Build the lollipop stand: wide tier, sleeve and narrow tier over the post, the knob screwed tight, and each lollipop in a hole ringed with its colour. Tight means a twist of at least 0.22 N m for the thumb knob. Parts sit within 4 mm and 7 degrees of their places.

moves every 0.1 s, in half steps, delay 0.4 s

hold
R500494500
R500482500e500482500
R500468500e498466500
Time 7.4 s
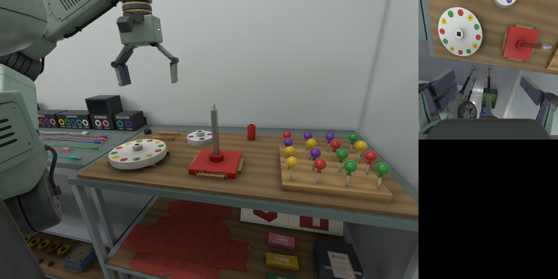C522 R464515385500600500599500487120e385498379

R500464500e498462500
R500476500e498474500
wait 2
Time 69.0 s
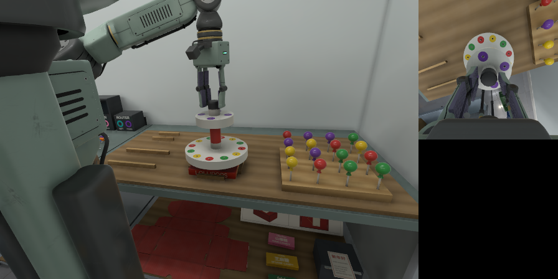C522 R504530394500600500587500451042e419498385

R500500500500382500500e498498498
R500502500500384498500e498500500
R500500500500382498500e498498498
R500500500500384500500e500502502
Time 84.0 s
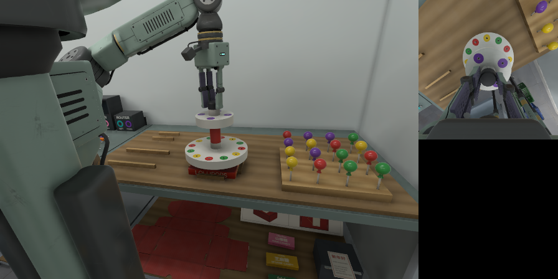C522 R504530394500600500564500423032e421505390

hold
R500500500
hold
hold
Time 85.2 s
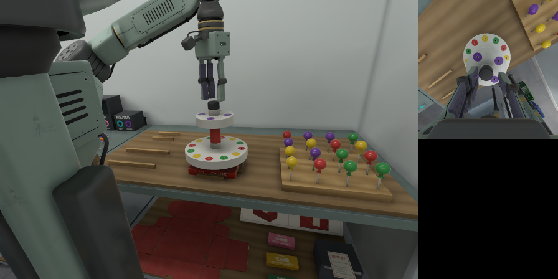C522 R506524392501600499563499422041e423502389

R581578465491494478500
R581584465489494480500
R577584471491494482500
R575584477491494484500
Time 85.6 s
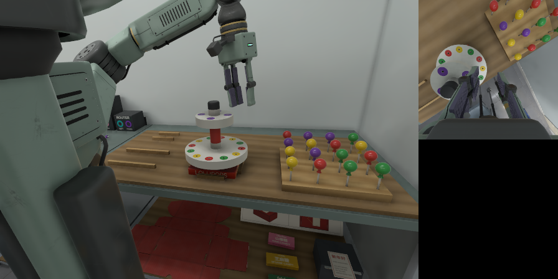C522 R525529383514599494566486426038e432502392

R564574488496496488500
R546556500
R526534505
hold
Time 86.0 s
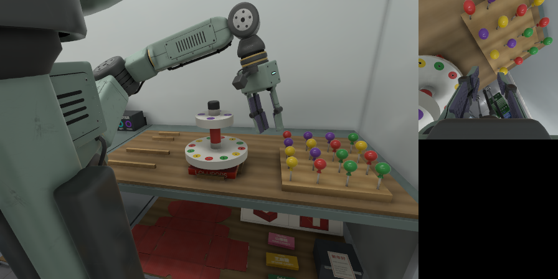C522 R541546376526596489566473430038e438512396

R502504502
hold
hold
R506514504498502500500
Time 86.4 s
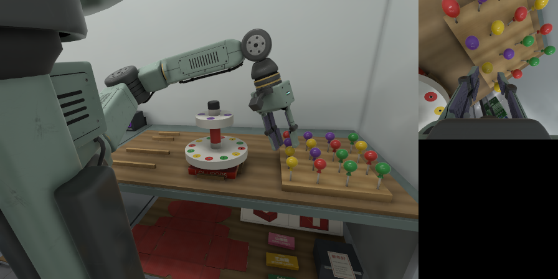C522 R549556375530595487566470431038e444518399

R512528508498502500496
R516530507
R514520505
hold
R502502502
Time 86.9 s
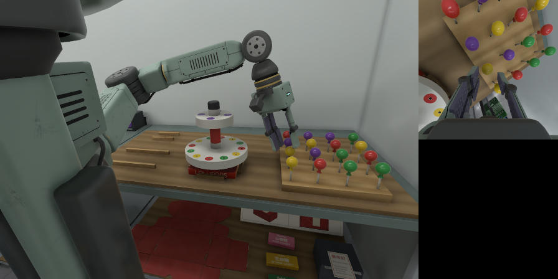C522 R550557376530595487566470431038e445519399

hold
R500500500500500500487
hold
hold
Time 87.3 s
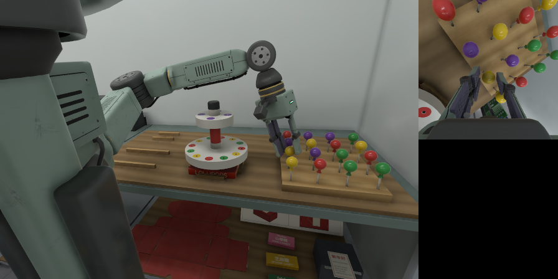C522 R552561377530594486565469431034e447521400

hold
hold
hold
R500488500
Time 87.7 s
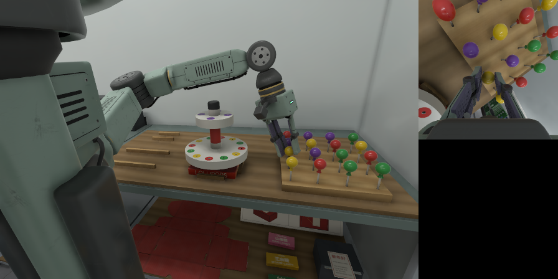C522 R553561377530594486565469431024e447521400

R500470500e500478494
R490452510
R473440527500500498500
R452444548498500498500
R436456564498500498500
R431468573498500498500
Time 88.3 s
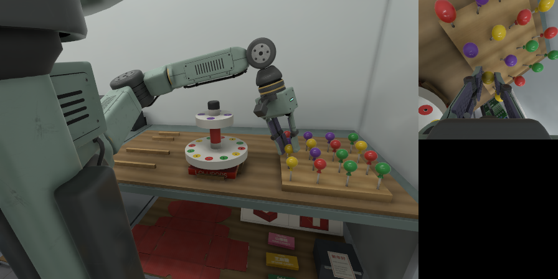C522 R552559377530594486565469431024e447519399

R429470577498500498500
R427470577496500498500
R427470575
R423472569498500498500
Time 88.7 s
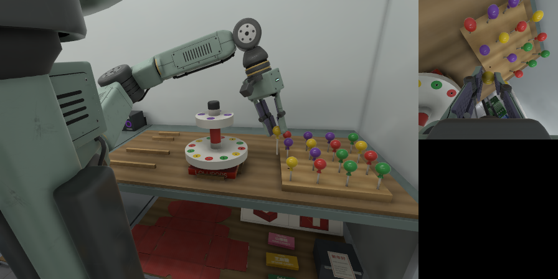C522 R544548386531594486565468431024e439517398

R414472563498500498500
R408476550498500498500
R401480538498500498500
R395486522498500498500e423512471
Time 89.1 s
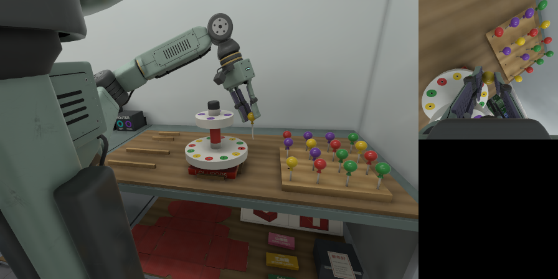C522 R529541402533593483564465432024e427520397

R392494506496500498500
R404508490496500498500
R419524477
R447534476498502500500
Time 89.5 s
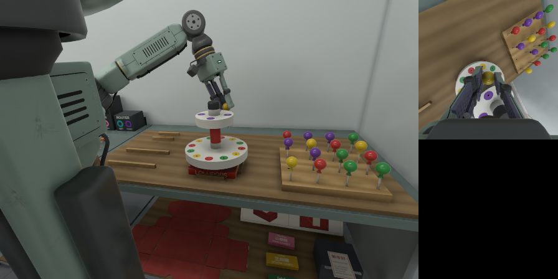C522 R511536413535592482564463433024e415522394

R477534485498502500500
R498528494
R502516498
R502506500
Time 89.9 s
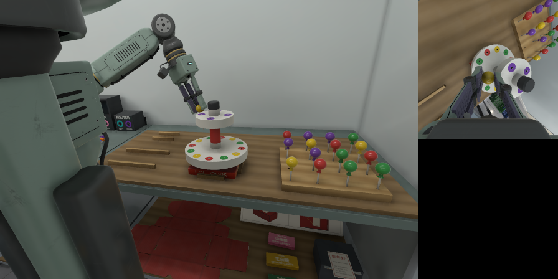C522 R490537412537591481563460433024e399528388

hold
hold
hold
hold
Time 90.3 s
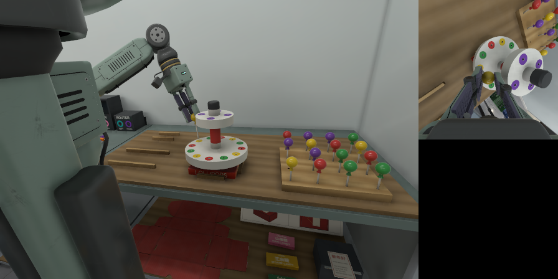C522 R488543410537591479562460433024e395532386

R500500500504500500500
R502502500510498502500
R502504500512498504500
R502506500
R502508500
R500510500
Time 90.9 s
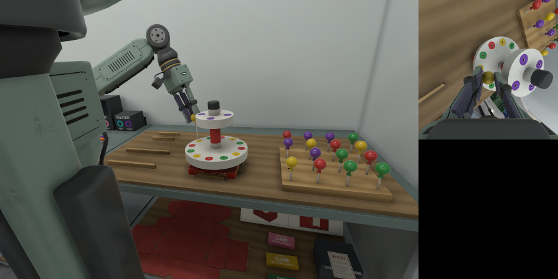C522 R488543410537591480563460433024e395532386

R500512500
R500512500
R502512500
R502512498502500502500
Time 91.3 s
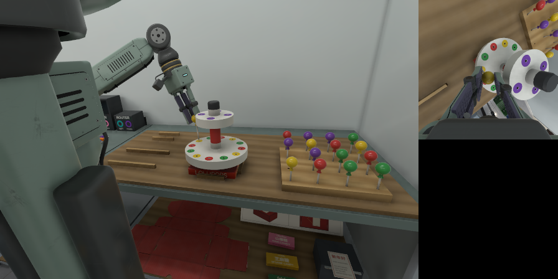C522 R488544410535592486564465431024e395532386

R502510498
R500510498502500502500
R500510498
R500512498502500502500e498498498
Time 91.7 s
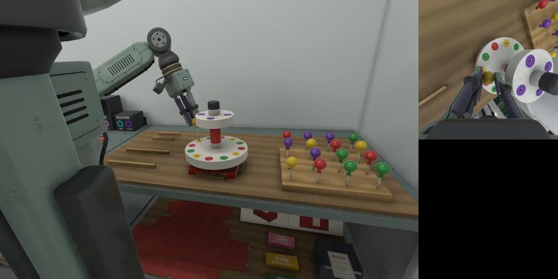C522 R488547410535592485564465431024e394533385

R502510500e498496498
hold
hold
hold
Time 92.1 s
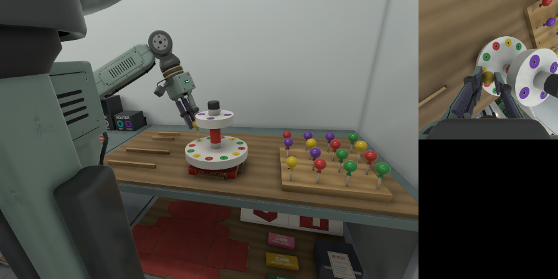C522 R488549409534593487564466431024e394534385

R498500500500500500511
hold
R500500500
hold
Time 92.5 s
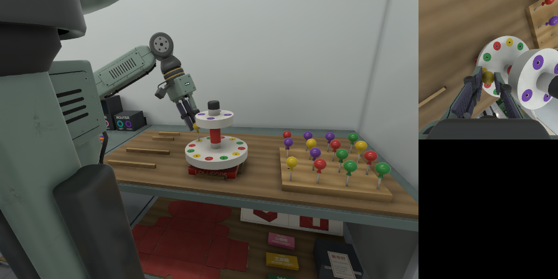C522 R489550409534593487564467431024e394533385

R498490502
R490472504
R499462518500498500503
R524468539498494502500
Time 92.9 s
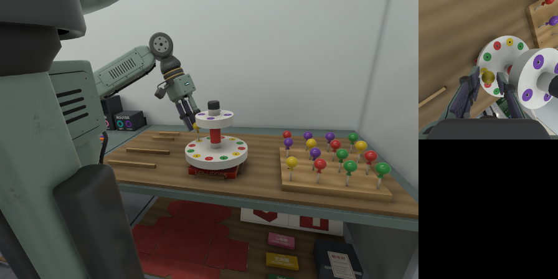C522 R488550409534593487564467431035e393533385

R560484546496490502500
R587500531496488502500
R604506508498486502500
R608506492498486502500
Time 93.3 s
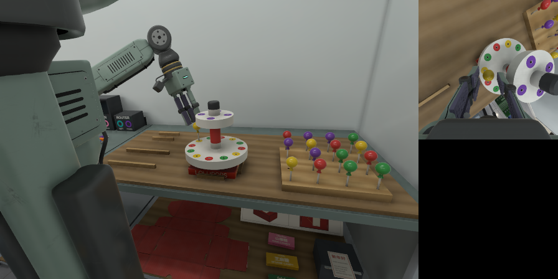C522 R488545412534593488565467431038e394531385

R609506482498488500500
R609510474498490500500
R607512472498490500500e573478517
R603514470500490500500e573480513
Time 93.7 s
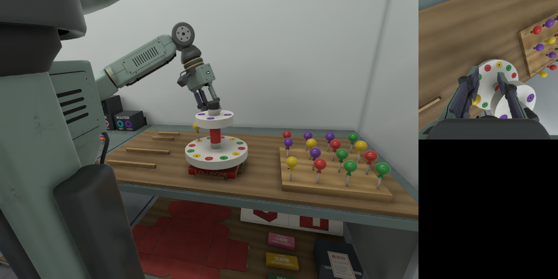C522 R506544417533594488571467438038e408526392

R607514466500490500500
R603516464498490500500
R601520466498492500500
R593528476498492500500
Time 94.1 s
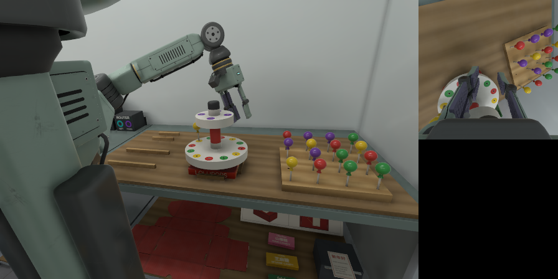C522 R528546412533594488576466444038e424522397

R574534487
R546536500500496498500
R522528507
hold
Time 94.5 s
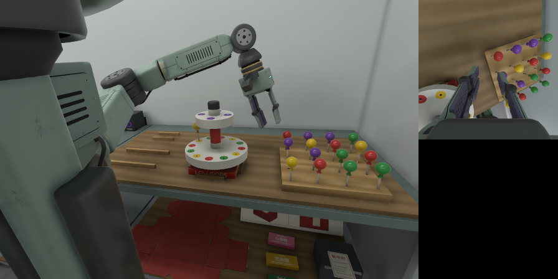C522 R549550404532594489580467449038e441519399

hold
hold
R506512508
R515526513500500500496
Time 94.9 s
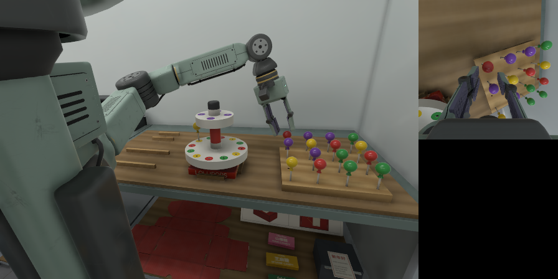C522 R558556404533594490581466452038e450521400

R517528513
R512520508
hold
R502502502
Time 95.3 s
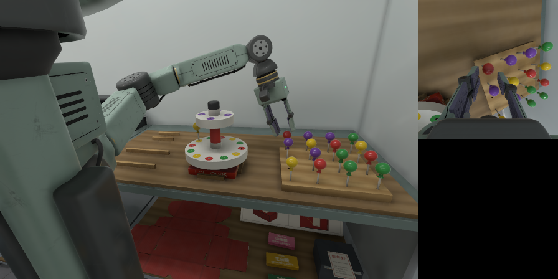C522 R558557405533594490581466452038e451522400

hold
R500500500500500498487
hold
hold
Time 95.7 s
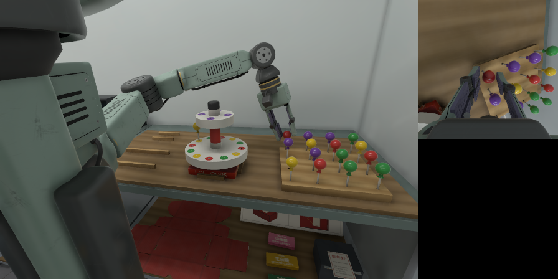C522 R561561406533594490581466451034e453524400

hold
hold
hold
R500490500
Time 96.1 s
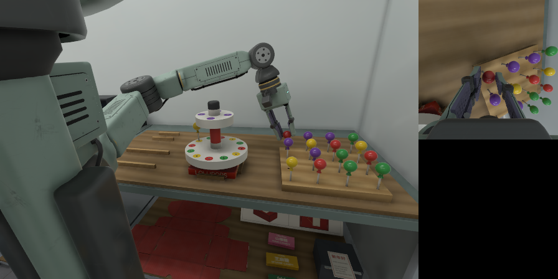C522 R561561407534593490580465451026e453524400

R500470502
R486450503
R462440503
R434442507
R414452509502500498500
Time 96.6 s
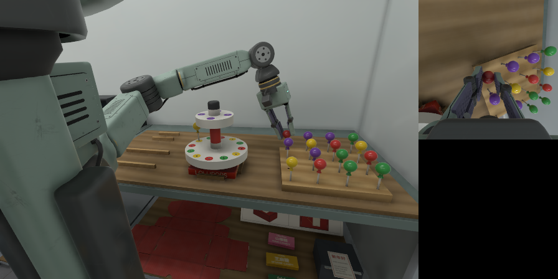C522 R561560407534593489580465452024e453524400

R402460512
R398464514500500498500
R399466516
R399468518500498500500
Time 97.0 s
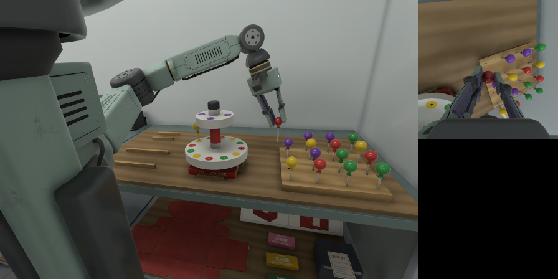C522 R551548408535593490580465452024e447519399

R399468516500498498500
R398466514e421498473
R398464508500498498500
R398462500
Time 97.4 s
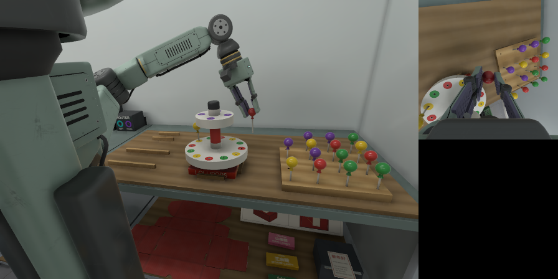C522 R530541411536593491580464452024e429518397

R401464486500498498500
R401466472500498498500
R408484458500498496500
R418512449
